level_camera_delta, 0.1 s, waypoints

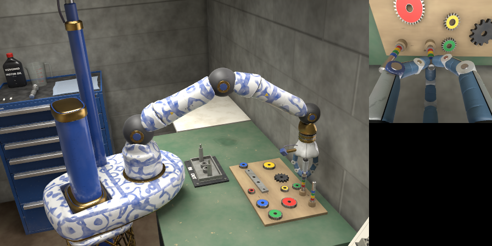R 396 788 1172, 0 100 1, 30 -1 96, 6, tips 0 -9 146, 10 6 146, -10 6 146. Base. Camera 891, -3 42 91, 100 7 0

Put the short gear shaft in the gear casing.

R498473501499500500494t500515492i481490488m519490488 B501500500
